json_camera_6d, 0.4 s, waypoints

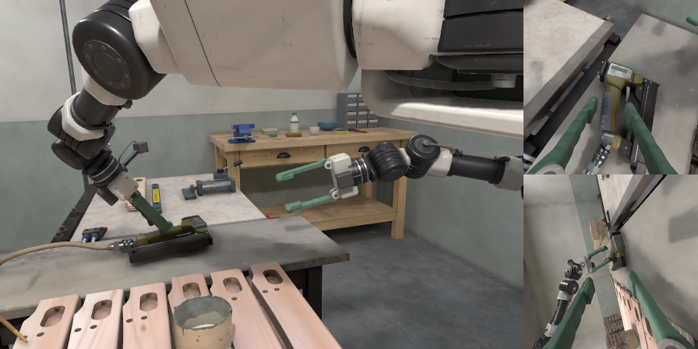R 60 43 866, -96 29 0, 28 93 23, 62. L -245 111 861, 46 68 57, 63 20 -75, 50. Camera 350, -3 -98 -22
{"right": {"position": [0.060, 0.043, 0.866], "rotation": [-0.066, -0.216, 0.974, 0.279, 0.933, 0.226], "gripper": 0.062}, "left": {"position": [-0.245, 0.111, 0.861], "rotation": [0.624, -0.705, 0.337, 0.634, 0.205, -0.746], "gripper": 0.050}}

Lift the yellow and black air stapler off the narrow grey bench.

{"right": {"position": [0.059, 0.043, 0.866], "rotation": [-0.066, -0.217, 0.974, 0.279, 0.933, 0.226], "gripper": 0.062}, "left": {"position": [-0.236, 0.143, 0.875], "rotation": [0.643, -0.699, 0.313, 0.632, 0.253, -0.733], "gripper": 0.050}}
